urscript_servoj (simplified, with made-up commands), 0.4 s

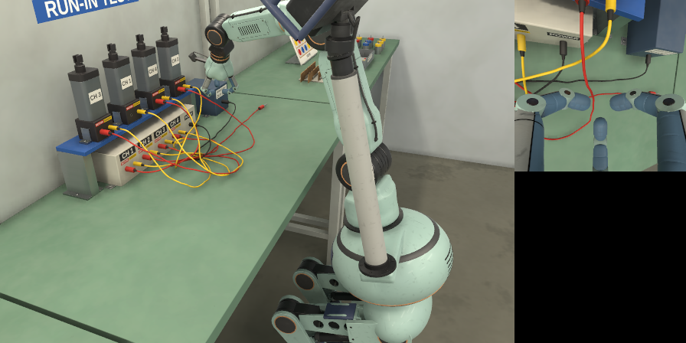R joints 12 -2 91 -19 55 110, 517 -173 165, 31 -38 -87, -43 -87 22, 27, tips 0 -22 133, 19 11 132, -19 11 132. Torso joints 30. Base. Camera -189 1077 631, 36 -80 -48, -92 -40 -3
servoj([0.2116, -0.0269, 1.5915, -0.3243, 0.9551, 1.9213])
rq_move(206)
set_thumb([0.000, -0.022, 0.133])
set_index([0.019, 0.011, 0.132])
set_middle([-0.019, 0.011, 0.132])
set_torso([0.030])
set_base([0.000, 0.000, 0.0000])

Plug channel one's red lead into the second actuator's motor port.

servoj([0.3804, 0.1429, 1.3499, -0.2913, 1.1062, 1.9964])
set_thumb([0.000, -0.021, 0.133])
